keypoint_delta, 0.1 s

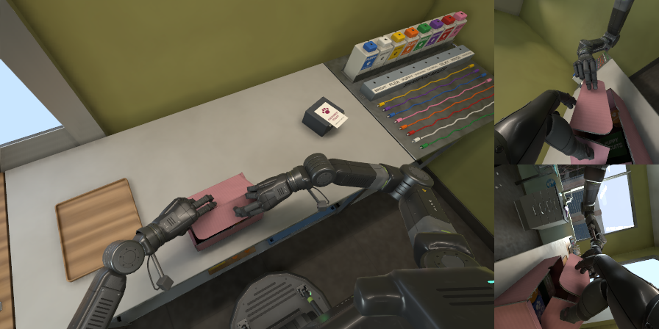R 32 709 277, -67 72 18, -59 -36 -72, 82, tips 16 0 125, 24 98 126, 6 96 125, -10 41 60, -21 41 54. L -106 701 233, 28 85 44, -67 50 -55, 88, tips 16 5 125, 22 -98 126, 6 -98 125, -10 -40 66, -21 -39 59. Base. Camera 859, 3 87 49, 100 -4 0

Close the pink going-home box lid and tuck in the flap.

R501504499495495498502501502t499500500i500501500m500498501r500500501l500499502 L501503499509492508495506489t500490501i501506500m500505500r500500497l500500498 B500500500
